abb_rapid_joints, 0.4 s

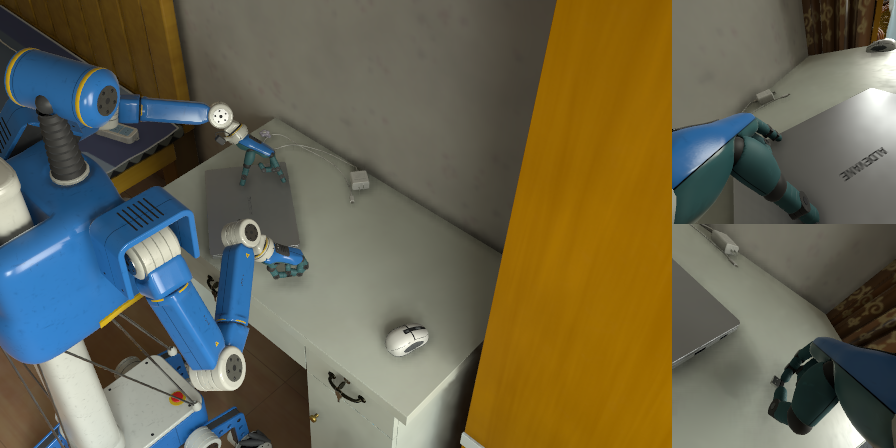R joints -2 28 -25 132 -11 -101 64, 425 -233 13, 2 -1 -100, 81 -59 2, 3, tips 18 33 106, 19 58 108, 6 45 63. L joints 53 45 -62 76 101 -43 -9, 615 83 27, -27 -32 -91, -77 64 0, 72, tips 15 12 123, 16 -106 124, 6 -44 75. Torso joints 542. Base. Camera -416 -1240 1523, 50 50 -71, 70 -71 -1
T_ROB_R: MoveAbsJ [-1.8,28.3,-25.2,131.7,-10.8,-101.1,64.4], vmax, fine, tool0;
T_ROB_R: g_MoveTo 3.1;
T_ROB_R: Set_thumb [17.8,33.3,106.2];
T_ROB_R: Set_index [19.1,58.2,108.2];
T_ROB_R: Set_middle [6.3,44.6,63.0];
T_ROB_L: MoveAbsJ [53.1,45.2,-62.0,75.5,100.7,-43.5,-8.6], vmax, fine, tool0;
T_ROB_L: g_MoveTo 72.2;
T_ROB_L: Set_thumb [15.5,12.5,123.0];
T_ROB_L: Set_index [15.7,-105.7,123.7];
T_ROB_L: Set_middle [6.2,-43.7,74.8];
Set_torso [542.3];
Set_base [0.0,0.0,0.0];

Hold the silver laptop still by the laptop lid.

T_ROB_R: MoveAbsJ [1.0,25.9,-26.8,128.9,-12.5,-102.5,65.2], vmax, fine, tool0;
T_ROB_R: g_MoveTo 0.2;
T_ROB_R: Set_thumb [17.2,35.2,104.4];
T_ROB_R: Set_index [19.8,53.1,105.3];
T_ROB_L: MoveAbsJ [52.7,44.8,-61.9,74.7,100.8,-43.4,-9.4], vmax, fine, tool0;
T_ROB_L: g_MoveTo 71.5;
T_ROB_L: Set_thumb [15.3,12.3,123.0];
T_ROB_L: Set_index [14.8,-105.6,123.8];
T_ROB_L: Set_middle [6.2,-43.7,74.7];
Set_base [0.0,0.1,0.0];
